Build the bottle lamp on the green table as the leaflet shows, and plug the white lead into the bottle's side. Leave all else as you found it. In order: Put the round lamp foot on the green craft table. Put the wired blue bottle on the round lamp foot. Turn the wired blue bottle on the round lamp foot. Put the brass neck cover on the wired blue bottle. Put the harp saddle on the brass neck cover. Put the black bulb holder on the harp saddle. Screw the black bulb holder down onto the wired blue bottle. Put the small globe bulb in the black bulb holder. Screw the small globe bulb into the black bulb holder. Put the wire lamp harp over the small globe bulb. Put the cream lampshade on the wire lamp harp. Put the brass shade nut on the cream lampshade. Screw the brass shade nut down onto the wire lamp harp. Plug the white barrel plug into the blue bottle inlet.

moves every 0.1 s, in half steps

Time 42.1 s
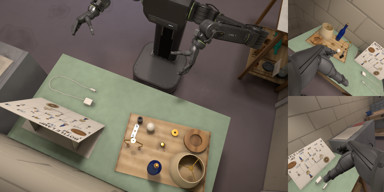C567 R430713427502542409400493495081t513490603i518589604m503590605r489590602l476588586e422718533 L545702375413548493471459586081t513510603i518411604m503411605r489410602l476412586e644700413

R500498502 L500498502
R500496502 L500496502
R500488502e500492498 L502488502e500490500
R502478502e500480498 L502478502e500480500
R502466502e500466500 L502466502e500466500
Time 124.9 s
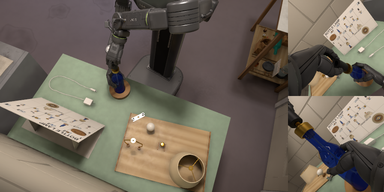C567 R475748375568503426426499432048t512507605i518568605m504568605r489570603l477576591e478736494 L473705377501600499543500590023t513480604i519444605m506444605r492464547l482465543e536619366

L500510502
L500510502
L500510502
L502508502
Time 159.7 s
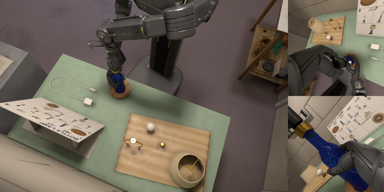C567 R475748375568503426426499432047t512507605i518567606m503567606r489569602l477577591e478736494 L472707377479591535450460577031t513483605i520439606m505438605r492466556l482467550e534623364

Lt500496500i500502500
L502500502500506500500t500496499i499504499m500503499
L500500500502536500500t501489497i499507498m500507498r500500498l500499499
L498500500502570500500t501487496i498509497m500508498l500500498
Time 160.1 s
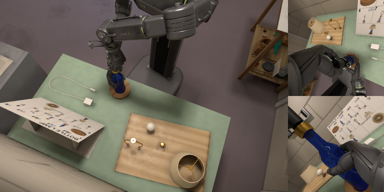C567 R475748375568503426426499432047t512508605i518567606m504567606r489569602l477577591e478736494 L472707377481592536454460579028t513480604i520441606m505438605r492466555l482467549e534623364

Rt501529496r500493499l500499500 L496498499502606500500m500506499r500500497l501500498e519514480
L494498501502628500500t500487497i499509498m500507499l501500498
L494498503504642499500r500500498l501500498
L494498503504646499500t500485496i499510498m501508498r500500498l500500498e523530471
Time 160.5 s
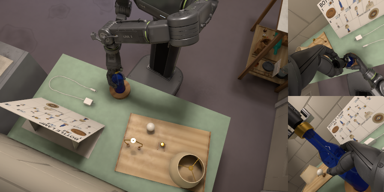C567 R475748375568503426426499432047t513507605i518567606m504567606r489569602l477577591e478736494 L472707377507591541508459591027t514480604i521441605m505438605r492466553l483467547e537626360

L495498505504648499500t500483495i498511497m500509497r500500498l500500498
L495500507504648499500t500482495m500510497r500500498l500500498
L496500509504648499500r500500498e516538475
L497498509504648499500r500500498l500499498e510542478
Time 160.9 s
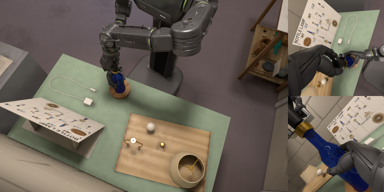C567 R475748375567503426426499432047t514507605i518567606m504566606r489568602l477576591e478736494 L472707378539590519578457545027t514480604i520442605m504439605r492466550l482467544e541632356

L499498508504650499500r500499498e508546478
L502500510504650497500e501550482
L504500509504650497500e495550485
L505500507504648497500e490548490
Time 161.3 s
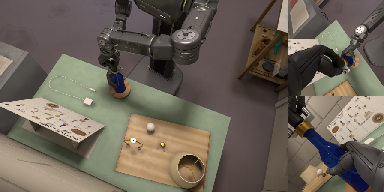C567 R475748375567503426426499432046t514508605i518567606m504566606r489568602l477576591e478736494 L472707378542590484585456470026t514479604i520442605m504439605r492466548l482466543e541639353

Rt498529496i499483497r501493499l500499500 L507500507504648497500t499482495r500499499l500499500e487540494
L507500507504650497500e481512506
L507500507504650497500e476494513
L509500504504650497500e473484517
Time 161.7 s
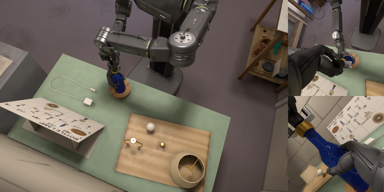C567 R475748375568503426426499432046t514507605i518567606m504566606r490568602l477576591e478736494 L472708378517590460533456416027t513480604i520442605m504439605r492465548l482465543e539642353

L509500503504650497500e473472521
L508500499502650498500e472460527
Rt497530496 L508500499502650498500e472448534
L508500497502646498500e476450533
